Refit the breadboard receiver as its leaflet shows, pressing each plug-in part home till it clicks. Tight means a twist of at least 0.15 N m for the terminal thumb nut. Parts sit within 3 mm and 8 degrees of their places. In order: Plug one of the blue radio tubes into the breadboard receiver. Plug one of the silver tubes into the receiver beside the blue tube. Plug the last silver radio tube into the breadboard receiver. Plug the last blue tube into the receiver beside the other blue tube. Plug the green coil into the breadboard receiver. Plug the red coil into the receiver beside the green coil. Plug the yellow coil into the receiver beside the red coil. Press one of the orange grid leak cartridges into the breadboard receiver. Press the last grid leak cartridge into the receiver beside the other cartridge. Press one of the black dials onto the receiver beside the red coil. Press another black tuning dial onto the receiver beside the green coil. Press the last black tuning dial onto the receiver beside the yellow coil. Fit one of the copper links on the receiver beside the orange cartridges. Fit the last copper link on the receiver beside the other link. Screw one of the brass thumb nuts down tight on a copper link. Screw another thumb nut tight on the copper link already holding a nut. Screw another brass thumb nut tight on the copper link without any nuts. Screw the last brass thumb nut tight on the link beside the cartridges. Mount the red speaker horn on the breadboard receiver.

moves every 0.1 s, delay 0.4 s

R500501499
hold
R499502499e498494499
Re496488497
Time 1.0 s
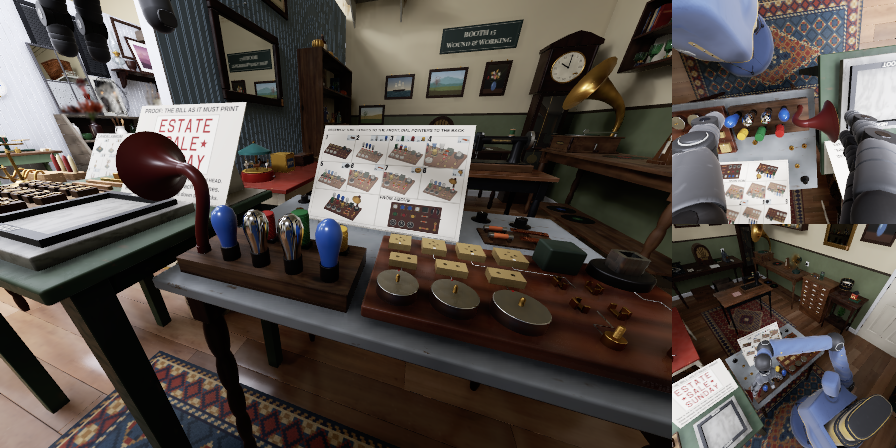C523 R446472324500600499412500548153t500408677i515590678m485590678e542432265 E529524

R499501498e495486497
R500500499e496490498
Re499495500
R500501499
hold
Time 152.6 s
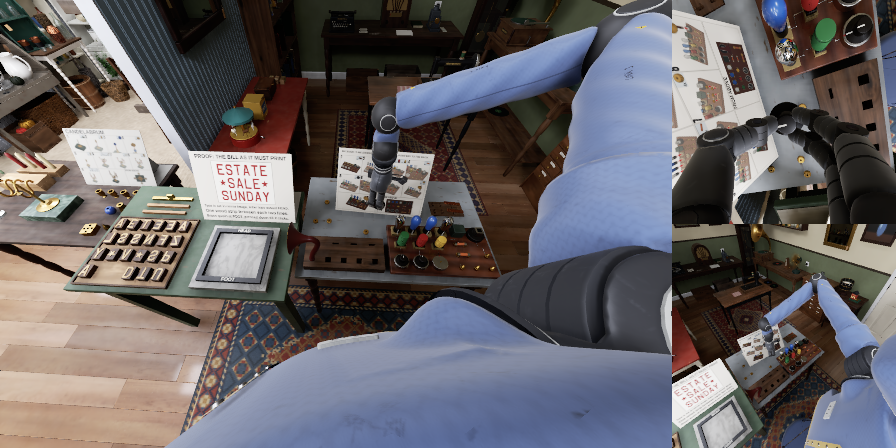C554 R549665401510599510459513410014t500482675i515519678m485517677e635532374 E480554

R547510463t500524489i500477490
R546512463t500521491i500479491m500483492
R545515463500500500500m500483493
R543519462
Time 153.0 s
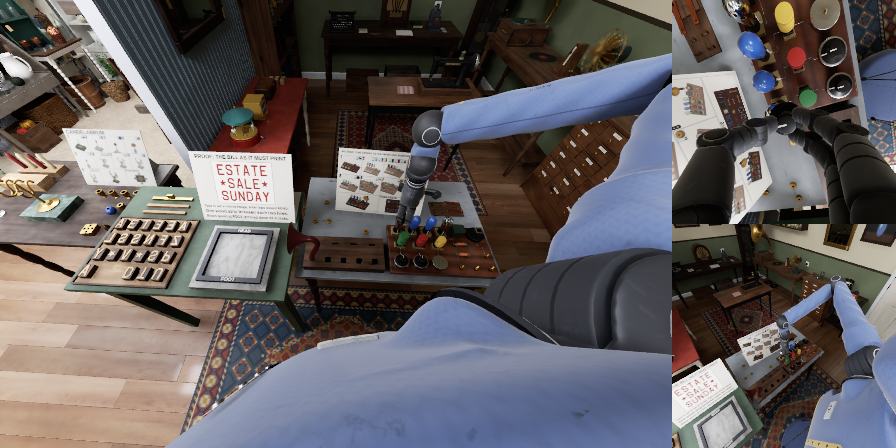C554 R573667386510599510460513409014t500482675i515519678m485517677e659538354 E480554

R540522463
R534526468
R525529474
R513529485t500523490i500478491m500482492
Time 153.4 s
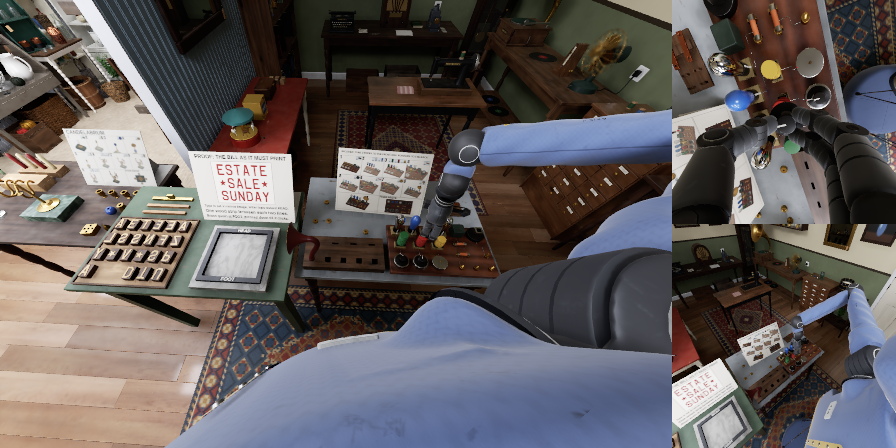C554 R593672371510599510460513409015t500481676i515519678m485517677e678547328 E480554

R505525494t500526488i500476490m500479491
R501518498t500529486i500473488m500477489
R500511499t500531485i500472487m500476489
R499506498t500529486
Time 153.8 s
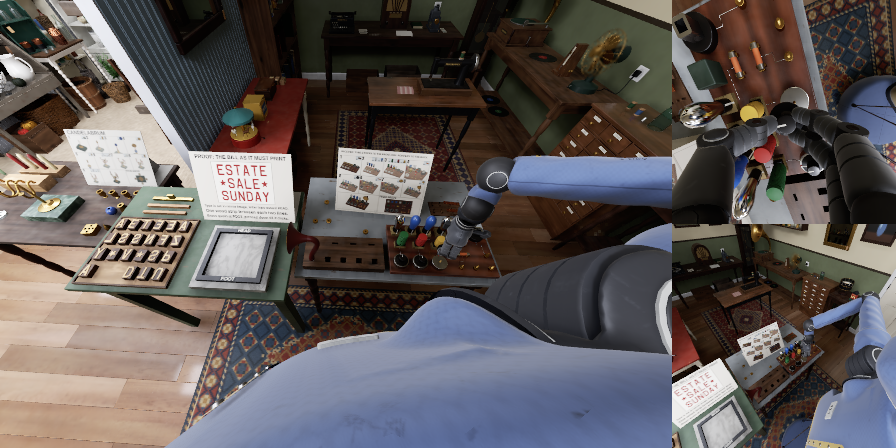C554 R608683358510599509460512409015t500481676i515519678m485517677e687554307 E480554

Rt500524489i500477490m500480491
R499500499t500521491i500479491m500483492
hold
hold
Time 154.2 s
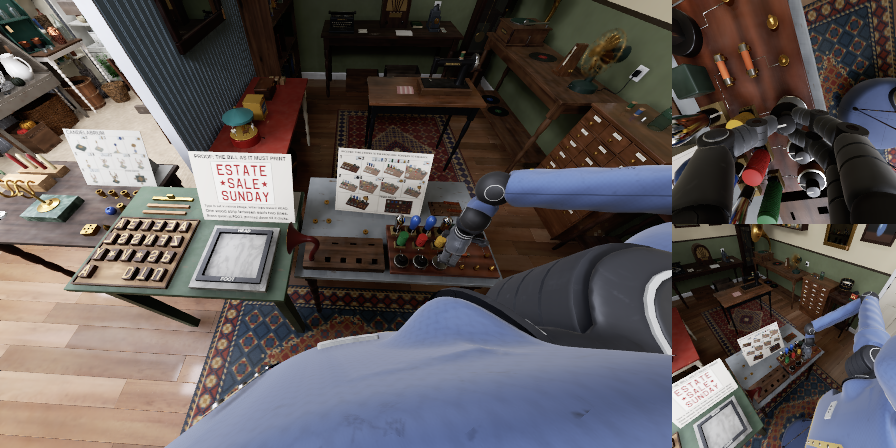C554 R609691357510599509460513409014t500481676i515519678m485517677e687554309 E480554

hold
hold
R499501498500499500500
R499502498498497500500
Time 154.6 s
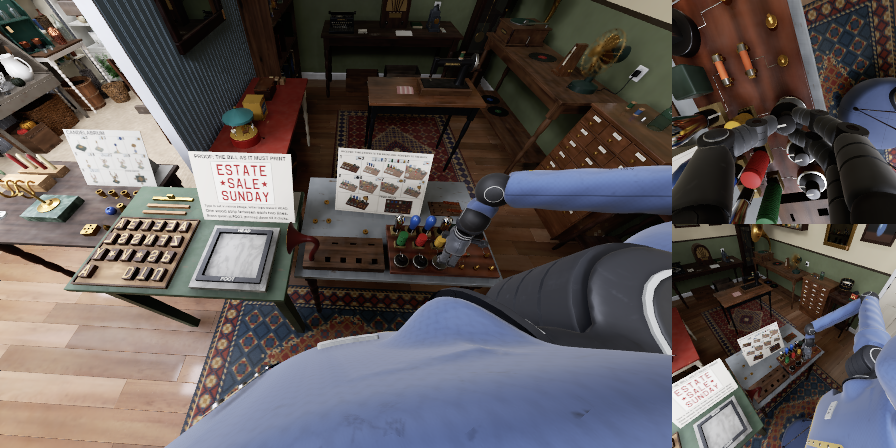C554 R609691357510599509460513409015t500481676i515519678m485517677e687554309 E480554

R498504499495496500500
R498505499495496500500
R498505499
R500505499
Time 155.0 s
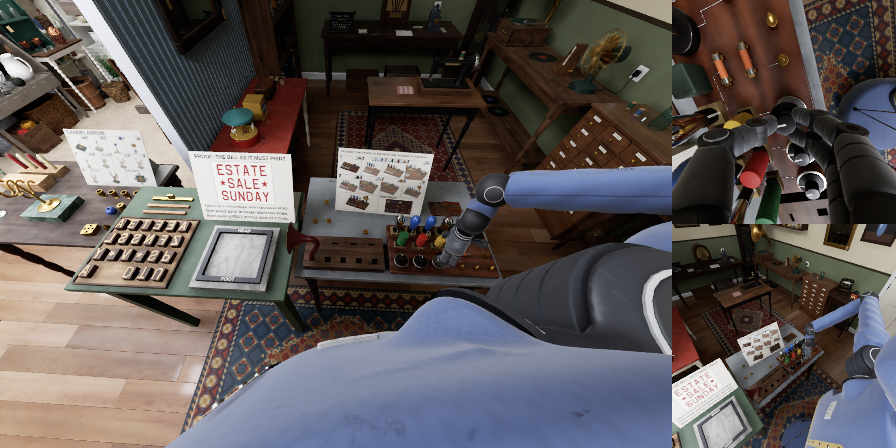C554 R609692356510599509461512409015t500481676i515519678m485517677e687554309 E480554

R500505498
R499506498
R499506499
R499505500
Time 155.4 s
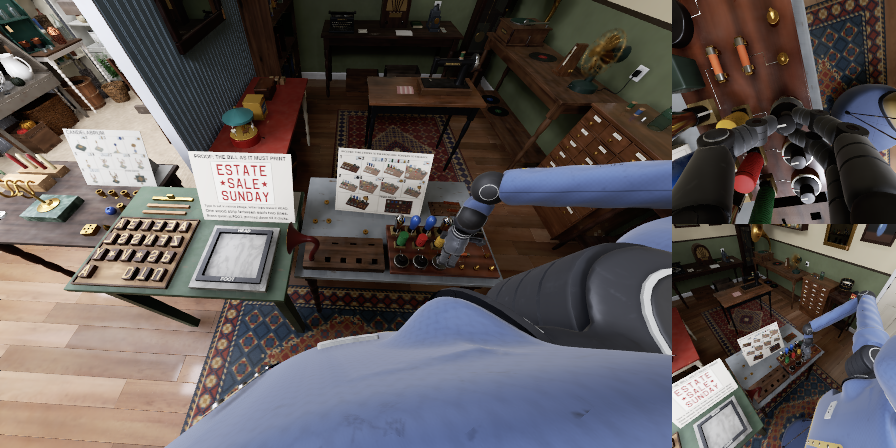C554 R609694356509599504465507407015t500481676i515519678m485517677e685554313 E480554

R499505499
R499505499
R500505499
R500505499
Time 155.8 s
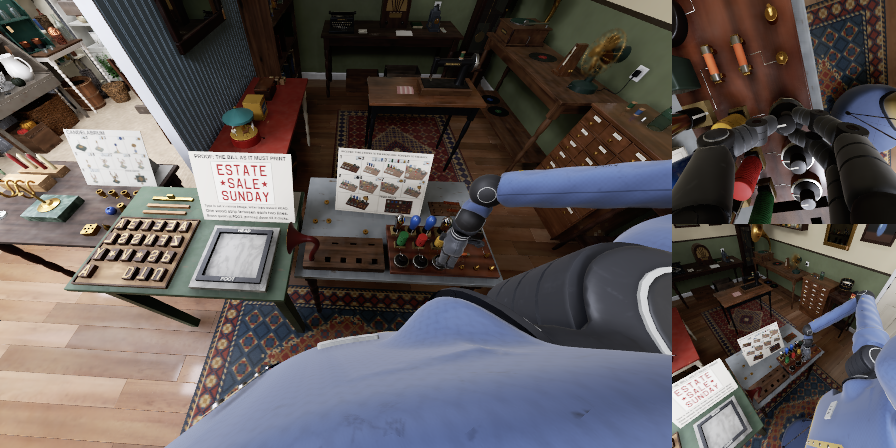C554 R609696356510599504465507407015t500481676i515519678m485517677e685554315 E480554

R500506498
R499506499
R499506499i500478491m500482493
R500508499t500525488i500476489m500480491
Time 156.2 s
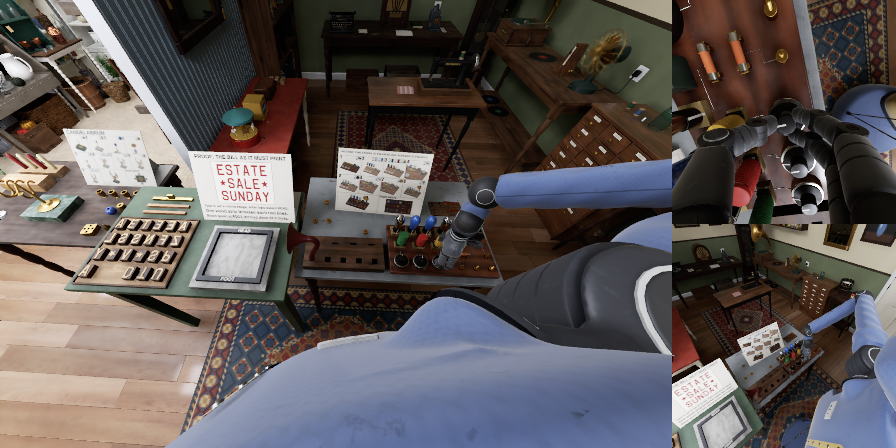C554 R609698356509599504465507407015t500481676i515519678m485517677e684554316 E480554

R500510499t500528486i500473488m500478490
R500510499t500532483m500477490
R500500499i500474489
hold
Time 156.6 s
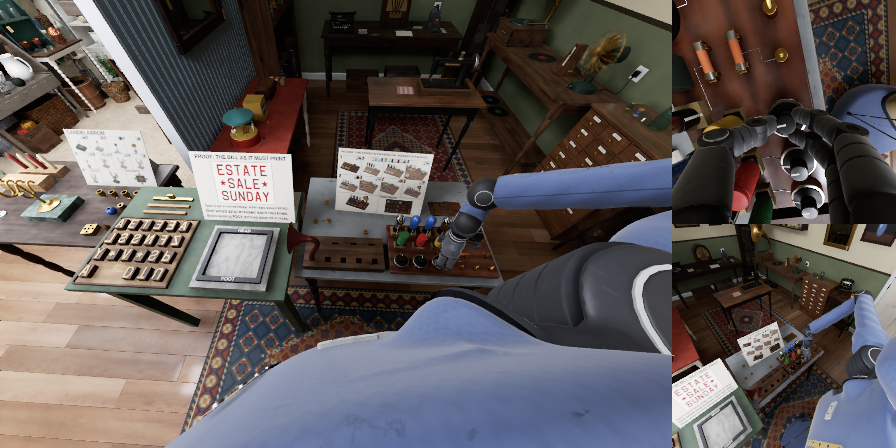C554 R609700357510599504465508407014t500481676i515519678m485516677e684554318 E480554

Rm500476489
hold
R499501499
hold
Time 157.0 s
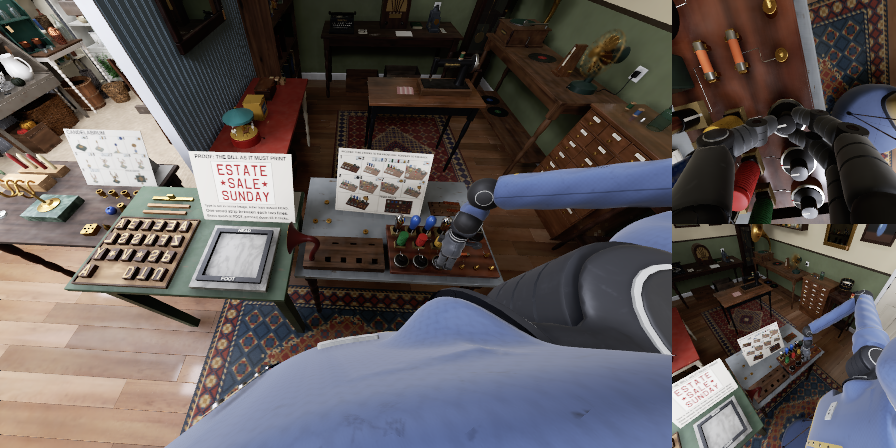C554 R609700357509599504465507407014t500482675i515519678m485517677e684554318 E480554

Rt500517493i500486495m500488495
R499500498t500501500i500499500m500499500
Rt500499500i500501500m500501500
R499499499t500498500i500503500m500503500
R500493499t500497500i500504500m500504500
R500484499t500493500i500508500m500509500
R499477499t500492500m500510500
